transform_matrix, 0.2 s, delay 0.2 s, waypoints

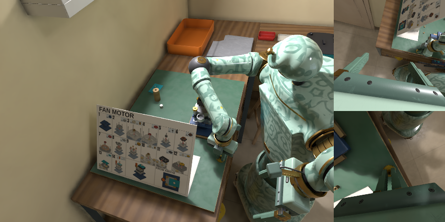R 398 44 856, 0 0 -100, -70 71 0, 11. L 401 340 1135, 43 -26 -86, -50 -87 1, 110. Base. Camera 617 565 1728, -3 -70 -72, -98 15 -11
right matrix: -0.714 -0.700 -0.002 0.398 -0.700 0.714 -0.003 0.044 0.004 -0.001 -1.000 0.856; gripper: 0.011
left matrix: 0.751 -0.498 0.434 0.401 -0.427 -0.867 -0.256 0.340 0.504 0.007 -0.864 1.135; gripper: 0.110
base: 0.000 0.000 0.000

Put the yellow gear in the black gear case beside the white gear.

right matrix: -0.714 -0.700 -0.002 0.398 -0.700 0.714 -0.003 0.037 0.004 -0.001 -1.000 0.883; gripper: 0.008
